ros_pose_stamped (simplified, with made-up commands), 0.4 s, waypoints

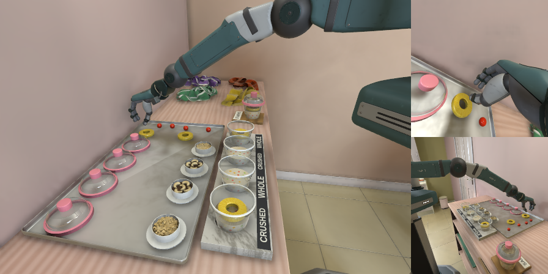R 614 610 62, 18 19 -97, 66 70 26, 23, tips 15 28 124, 24 66 125, 7 66 125. Base. Camera -175 596 375, 85 -26 -46, -30 -95 -2
pose: {position: {x: 0.6142, y: 0.6096, z: 0.0618}, orientation: {x: 0.366, y: 0.921, z: 0.120, w: 0.048}}
gripper: {position: 0.0232}
thumb: {thumb_x: 0.0153, thumb_y: 0.0277, thumb_z: 0.1244}
index: {index_x: 0.0237, index_y: 0.0658, index_z: 0.1249}
middle: {middle_x: 0.0066, middle_y: 0.0659, middle_z: 0.1250}
base: {forward: 0.0000, left: 0.0000, turn_left: 0.000}

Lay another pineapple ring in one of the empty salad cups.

pose: {position: {x: 0.6118, y: 0.6076, z: 0.0272}, orientation: {x: 0.366, y: 0.921, z: 0.125, w: 0.049}}
thumb: {thumb_x: 0.0154, thumb_y: 0.0274, thumb_z: 0.1244}
base: {forward: -0.0002, left: 0.0000, turn_left: 0.000}
